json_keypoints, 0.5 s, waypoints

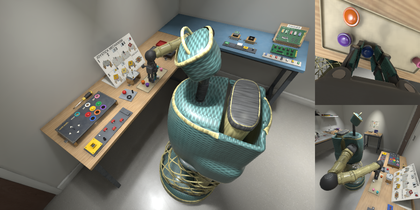R 492 -396 41, 0 1 -100, -15 -99 -1, 30. Base. Camera 28 513 980, 27 -55 -79, -93 -37 -5
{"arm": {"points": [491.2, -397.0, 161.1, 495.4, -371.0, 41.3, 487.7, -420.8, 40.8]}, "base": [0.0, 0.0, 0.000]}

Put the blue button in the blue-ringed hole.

{"arm": {"points": [496.4, -386.4, 204.9, 498.2, -375.2, 85.0, 495.5, -395.3, 84.8]}}
